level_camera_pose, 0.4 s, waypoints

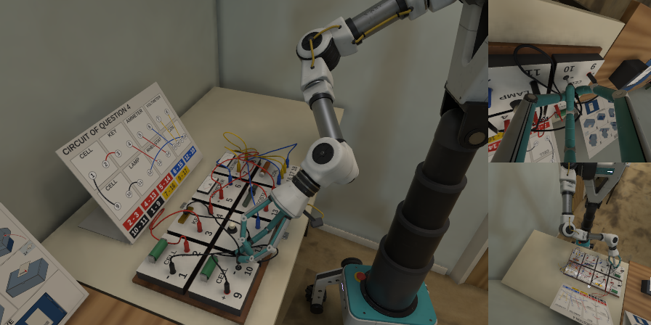R -9 625 493, -66 69 -28, -42 -66 -62, 16, tips 0 2 198, 17 10 198, 18 -10 178. Base. Camera 711, 0 60 80, 100 0 0
R498656373434569472458434438016t500500500i500500500m500500500 B500500500

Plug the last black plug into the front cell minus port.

R497657373435571472457436437001t500507497i484492495m499499500
